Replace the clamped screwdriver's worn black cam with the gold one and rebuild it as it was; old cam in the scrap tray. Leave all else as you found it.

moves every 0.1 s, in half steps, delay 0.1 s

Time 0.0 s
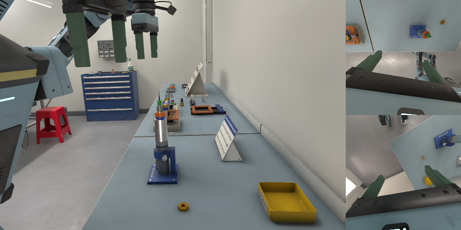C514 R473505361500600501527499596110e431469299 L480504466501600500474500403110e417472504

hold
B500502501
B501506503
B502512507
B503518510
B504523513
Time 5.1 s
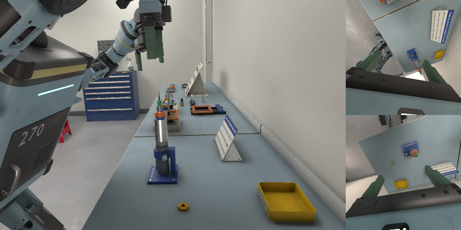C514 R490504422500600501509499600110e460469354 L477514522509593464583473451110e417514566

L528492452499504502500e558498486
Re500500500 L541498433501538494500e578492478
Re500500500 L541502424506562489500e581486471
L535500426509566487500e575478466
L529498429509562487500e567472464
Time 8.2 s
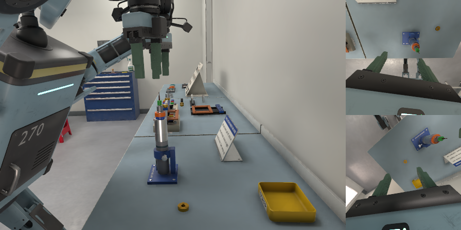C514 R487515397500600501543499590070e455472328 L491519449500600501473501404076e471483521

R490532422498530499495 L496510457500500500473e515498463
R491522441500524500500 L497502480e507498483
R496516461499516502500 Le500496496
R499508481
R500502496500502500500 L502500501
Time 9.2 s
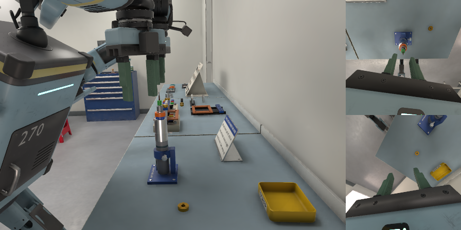C514 R484523379500600500572500570054e448477312 L490523438500600500473500404034e474482512

R500500500500578500500 L500570500
R500498500498578499500e504504500 L500566500
R500500500498578499500 L497554501
R500502500501578498500e503506499 L498538499
R500500500501574498500 L500524500499500502500
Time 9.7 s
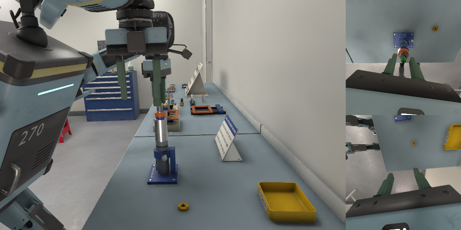C514 R484523379500600500600500503054e448476312 L490539438500600500473501404034e477490514

R500500500500546500500 L500512500
hold
hold
hold
R500498500500542500500e500500500 L500500500500500500466
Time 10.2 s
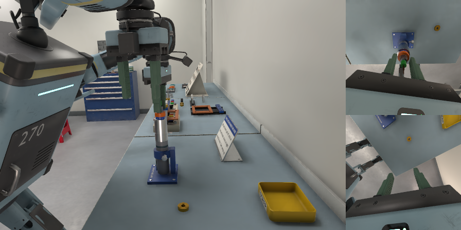C514 R484523379500600500595500468054e448476312 L490542438500600500473500404034e478492514

R500500500501586498500e503504499 L500498500
R500500500499600497500 L500494500
R500500500500600500500e500500500 L500488500
R499500502500602500500 L500484500
R500500500500602500500e503504499 L500480500
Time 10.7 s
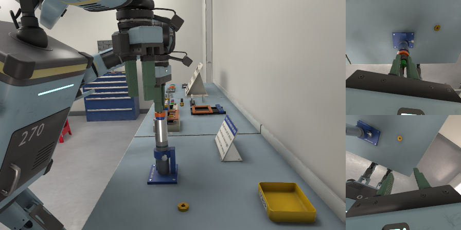C514 R485523379500600500553500415054e448476312 L490542438499600500473500404017e478492514

R497498501499600497500 L500476500
R498500499499594497500e498498499 L500480500
R500500500500560500500
hold
hold
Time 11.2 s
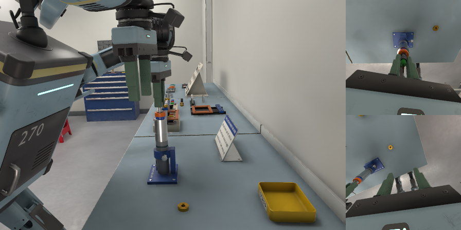C514 R484523379500600500473500404054e447476312 L490539438500600500473500404017e477490514

hold
L500492500
R500500500500508500500 L500482500
R500500500500544500500e503506499 L500466500e491478500
R499500502499574497500e504506500 L500456504
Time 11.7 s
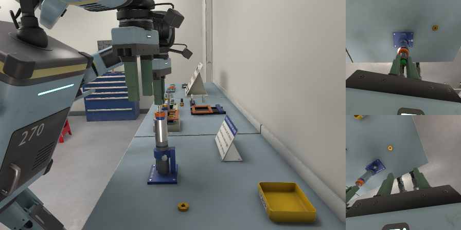C514 R485523379500600500465500406054e447476312 L490536438499600500473500404017e477490514

R500500513499558497500 L502460522
R503502529500528500500 L506468544
R506504556500518500500 L508484570
R507506579500520500500 L510498587
R508506595500524500500 L509504593
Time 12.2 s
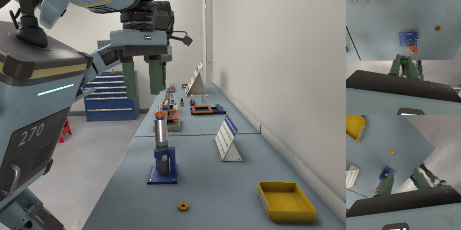C514 R485523387500600500431500427054e451475317 L491528450500600500473500404017e472487521

R509508601500526500500e543498585 L508504595501500498500e457520572
R508508602500526500500e540504590 L509504593e454520568
R508508602500526500500 L511502593e452522563
R509508605501528498500 L511502594
R509506602501528498500 L510502592
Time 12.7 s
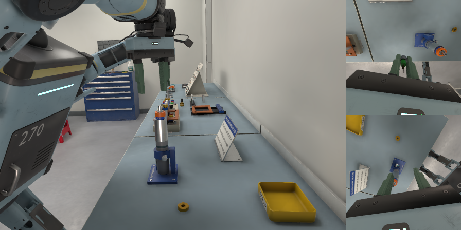C514 R488525415500600499415499447054e460473341 L494529476500600500473500404017e460494540

R508506595500526500500 L508504577
R508506586503522499500 L507502563
R507506563503516499500 L504502543
R503502536500510500500 L502500526
R501500514 L501500510
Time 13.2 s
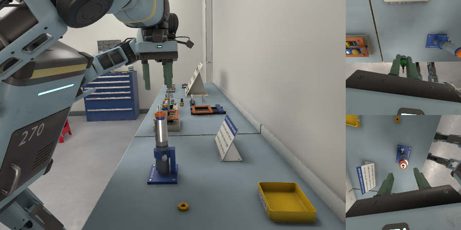C514 R490527437500600500406500465054e462473365 L495530494500600500473500404017e451500551

hold
R500500500501500498500
hold
R500500500
R501504498
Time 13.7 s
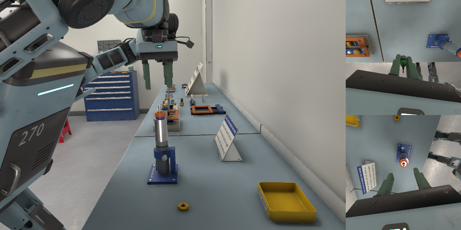C514 R490527439500600500406500466054e462473367 L495530494500600500474500404017e450500551

R501520498
R501542498
R500572496
R500592496
R502596496
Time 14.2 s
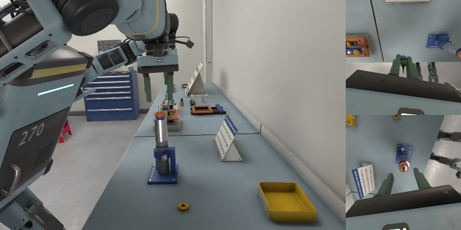C514 R490539438500600500406500466054e464477366 L495530494500600500473500404017e450500551

R501584498
R500560500
R500536500
R500518500
hold
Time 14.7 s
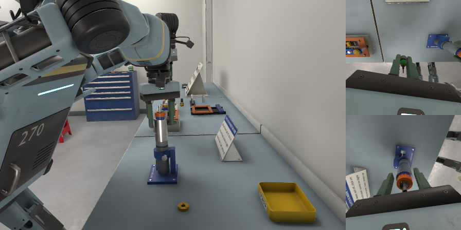C514 R490556438500600500406500466054e469485366 L495530494500600500474500404017e450500551

hold
hold
R500498500500500500460
R500498500500500500460
R500500500500500500460
R504500500500500500490
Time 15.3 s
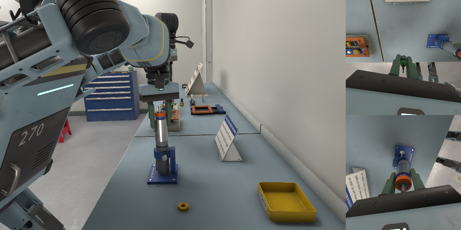C514 R490556438500600500406500466038e469485366 L495530494500600500473500404017e450500551

R504500500500476500490
R504500500500432500490
R504500502502400501500
R504500502501388503500
R504500502499388502500
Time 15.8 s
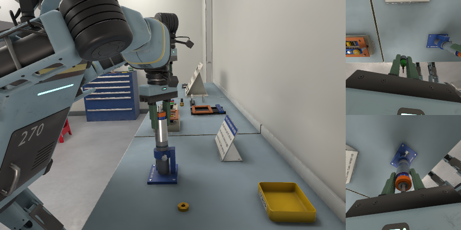C514 R490556438500600500436500423038e470488365 L495530494500600500473500404017e450500551

R503500499499388502500
R503500499499388502500e506518497
R503500499499388502500
R503498499499388502500
R503498499497390501500
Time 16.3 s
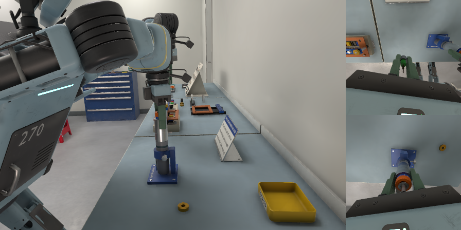C514 R490556438501600501536501407038e472494363 L495530494500600500474500404017e450500551

R503498499497390501500
R503498499497390501500
R503498499497388501500e503512506
R503498499497388501500
R504498500497390501500
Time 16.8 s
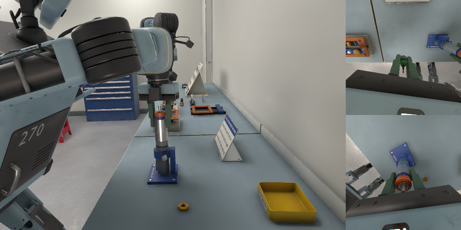C514 R490556438500600500599500483038e474499363 L495530494500600500474500404017e450500551

R504498500499390502500
R504498500500390500500
R504498500499388502500
R504498500499388502500e501506503
R504498500499390502500
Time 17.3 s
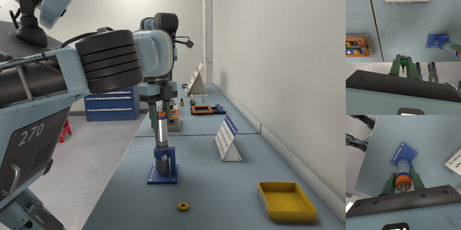C514 R490556438501600500564500577038e475503363 L495530494500600500473500404017e450500551

R504498500499390502500
R504498500499390502500
R504498500499390502500
R504498500497390501500
R504498500497388501500
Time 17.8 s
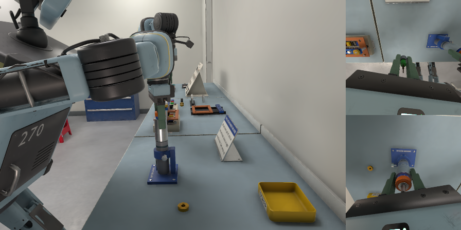C514 R490556438500600501466499594038e475506362 L495530494500600500474500404017e450500551

R504498500497390501500e500502504
R504498500497414501510
R504498500497458501508
hold
hold
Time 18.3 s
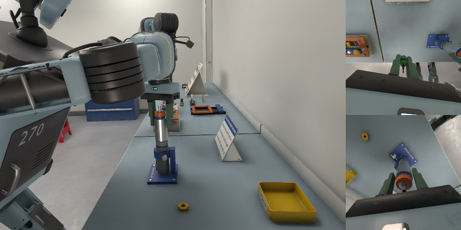C514 R490556438500600500413500550046e475508363 L495530494500600500473500404017e450500551

R498500499498524499500
R500500500501568498500
R500500500501598498500
R500500500500606500500
R500500500500608500500
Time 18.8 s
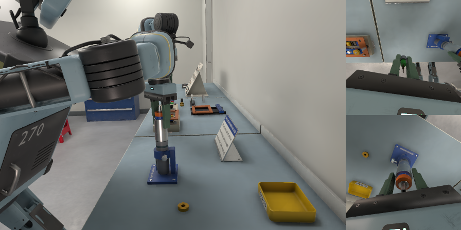C514 R490556438500600500451500587046e475507363 L495530494500600500474500404017e450500551

R500500500500606500500
R500500500501608498500e498484499
R500500500501608498500
R500500500500608500500
R500500500500608500500
